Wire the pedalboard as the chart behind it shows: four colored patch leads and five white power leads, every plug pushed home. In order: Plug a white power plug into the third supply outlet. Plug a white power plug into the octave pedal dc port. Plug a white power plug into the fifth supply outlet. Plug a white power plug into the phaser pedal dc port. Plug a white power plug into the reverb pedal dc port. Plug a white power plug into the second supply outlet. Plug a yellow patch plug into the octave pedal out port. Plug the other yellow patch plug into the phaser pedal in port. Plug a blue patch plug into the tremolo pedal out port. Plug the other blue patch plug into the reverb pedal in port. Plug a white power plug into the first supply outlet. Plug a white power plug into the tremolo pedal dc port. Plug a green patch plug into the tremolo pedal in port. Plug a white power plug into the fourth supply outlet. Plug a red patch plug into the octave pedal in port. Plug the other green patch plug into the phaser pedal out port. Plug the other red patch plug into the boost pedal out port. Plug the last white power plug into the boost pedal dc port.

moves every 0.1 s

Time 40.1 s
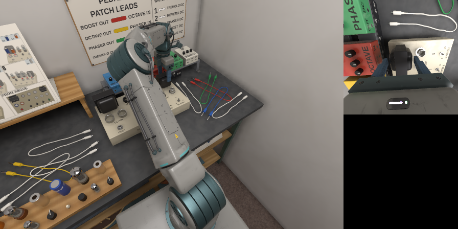C549 R491640433500600499557499418072e473565349 E470550

R500521500
R500516499
R500512499
R500506500
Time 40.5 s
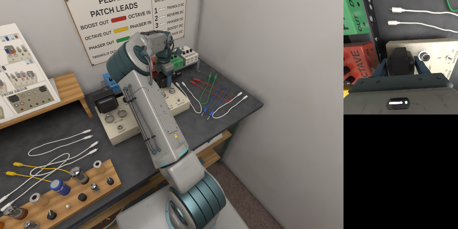C549 R491647433500600500557500418072e472566349 E470550

hold
hold
R501500500500500501460
R500500500500500501460
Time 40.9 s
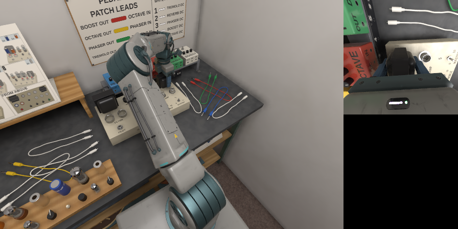C549 R491648433500600500557500418064e472567350 E470550

R500500500500500500490
R500500500500500500490
R500500500500499500490
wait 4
R501498499
R502496498
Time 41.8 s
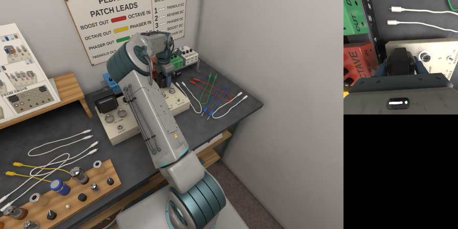C549 R491648433500600500557500418064e472567349 E470550

R504494496e498497497
R505492495
R507492493
R508492491
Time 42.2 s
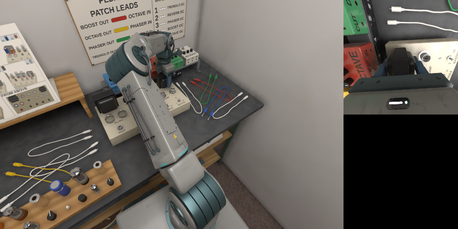C549 R492648432500600500557500418064e472566348 E470550

R510492489
R512492488500500500500
R512492488
R512492488500499501500
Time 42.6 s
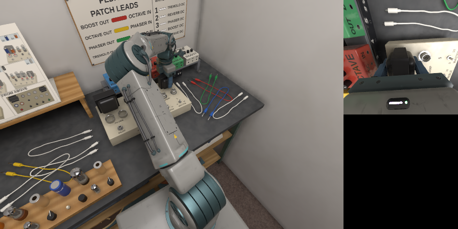C549 R494648430500600500555500416064e472565347 E470550

R512492487501499500500
R512492487501499500500
hold
hold
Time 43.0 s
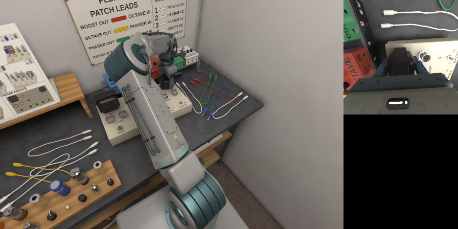C549 R495648429500600500552500415064e472564347 E470550

hold
R505492492
R506492492
R507492490
R509492488501498501500
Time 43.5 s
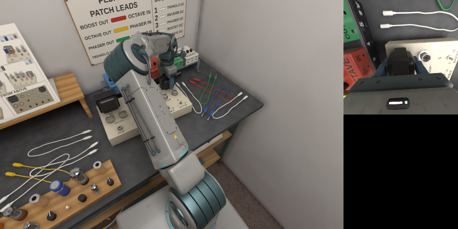C549 R495648428500600500552500415064e472564346 E470550

R512492484500500500500
R514492481501501500500
R517492477501502500500
R516493476501502501500
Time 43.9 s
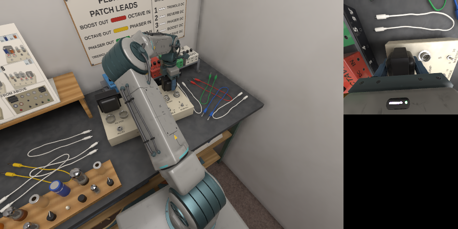C549 R499648425500600500547500412064e472562344 E470550

R517493475501503501500
R519493473500503501500
R520493470500504501500
R519493470501503500500e500486486
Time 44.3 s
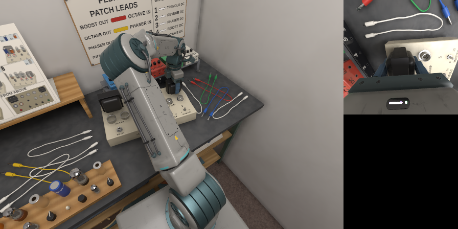C549 R504648418499600500538500408064e473558341 E470550

R517493472501503500500
R516493473501503500500
R517493472501503500500
R518493472501503500500
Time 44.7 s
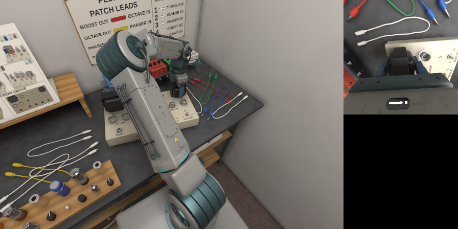C549 R510648411500600500529500404064e472555338 E470550

R518493473500503501500
R518493474501503500500
R518493475501503500500
R518493475500503500500
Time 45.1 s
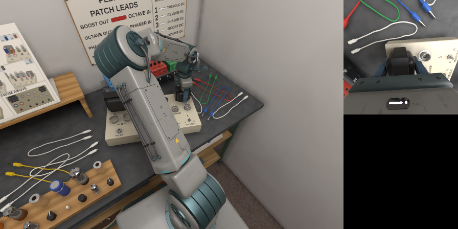C549 R515648404500600500520500402064e474551335 E470550

R517493477501502500500
R517493479501502500500
R515493483501501500500
R515493484501501500500
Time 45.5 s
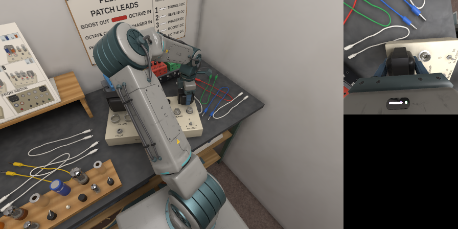C549 R519647399500600500515500401064e475549333 E470550

hold
R511493490
hold
hold
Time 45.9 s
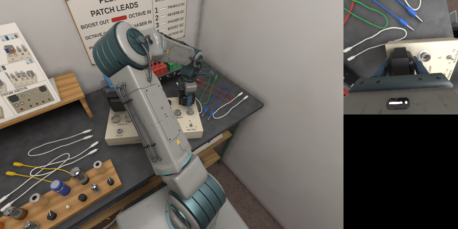C549 R520647398500600500513500401064e475549333 E470550

R507497498501499500500e500501502
R505500502501499500516
R504501503
R501501503
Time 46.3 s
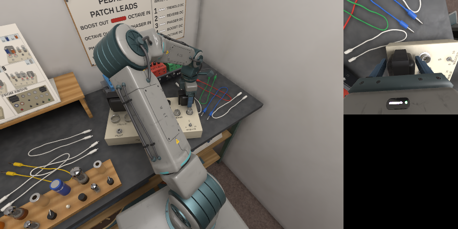C549 R520648400500600500513500401080e474550336 E470550

hold
R497500500
R499500500
R499498500
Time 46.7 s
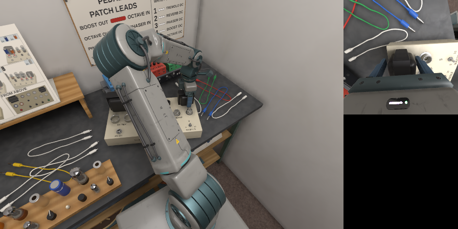C549 R519648400500600501514501401080e474550335 E470550

R500489500
R500479500
R500468500
R497460500
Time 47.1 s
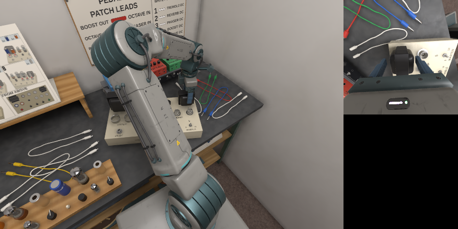C549 R519640400500600501514501401080e475547332 E470550

R484459498
R467464496500501500504e490491475
R452479494e482497475
R443493494499500500503e478501477
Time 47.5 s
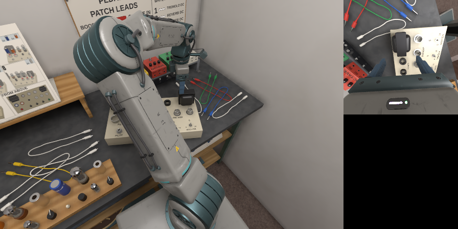C549 R506625399500600501513501401084e471542321 E470550

R441499494e478503479
R441500494500501500500e478505480
R441500493e479506481
R440500493500501501505e480508483
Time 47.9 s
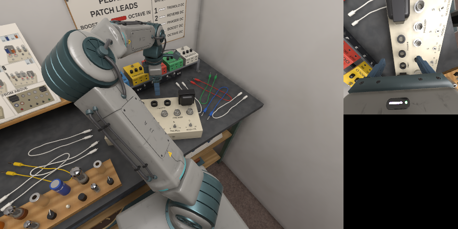C549 R481624396500600501512501401087e461544312 E470550

R440500493e481509485
R442501493e481510487
R446501494
R452500495500500500503
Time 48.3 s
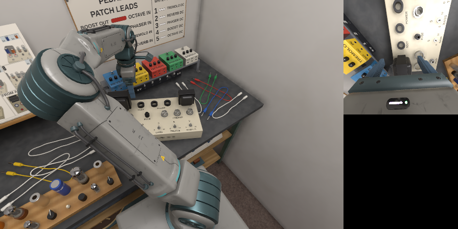C549 R456625393500600500512500401092e453549306 E470550

R460500496
R468502496
R478506498
R488509499
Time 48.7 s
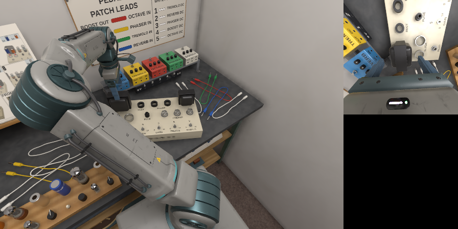C549 R441626391500600500512500401095e449552305 E470550

R496507500
hold
R501500500
hold
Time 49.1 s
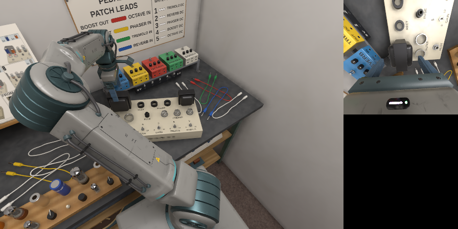C549 R440628391500600500512500401095e448553305 E470550

R500501500500501500500
R500507500
R499514500
R499521499e493509501
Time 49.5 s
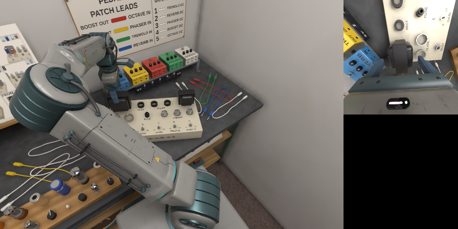C549 R440631391500600500511500401095e447554305 E470550

R499525499500500500497e492511502
R499526499e493510503
R499523500e494509503
R499518500500501500500
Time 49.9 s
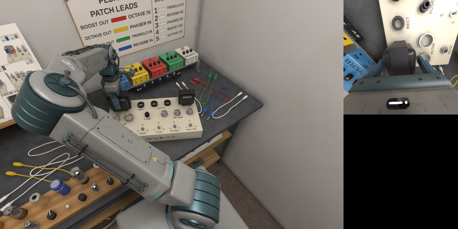C549 R439641391500600500511500401092e444558306 E470550

R499513499
R500507499
R500502500500500500497
hold
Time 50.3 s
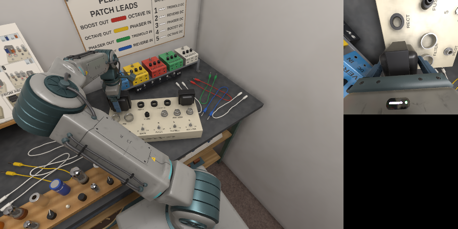C549 R439645391500600500510500400089e443559307 E470550

R500500500500500500460
R500500500500500500460
R500500499500500500490
R500500499500500501490
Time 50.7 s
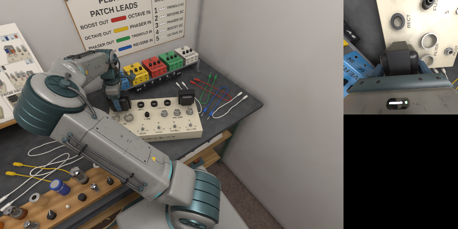C549 R439645391500600500510500401076e443560307 E470550

R500500499500500501490
hold
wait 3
R501497497
R501494495
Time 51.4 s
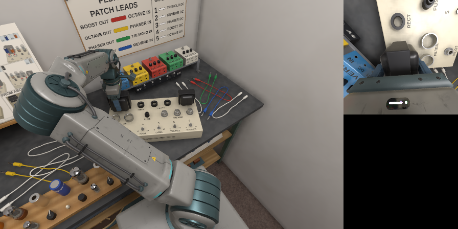C549 R439645390500600500511500401076e444559306 E470550

R502491492
R503488489
R504488486501500500500
R505488483501500500500
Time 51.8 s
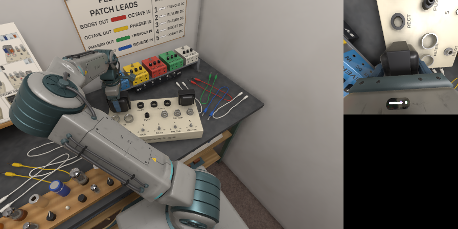C549 R439645388500600499513499401075e445558304 E470550

R507488481501499500500
R509488479501499500500
R512488477501498500500
R514488476500498500500
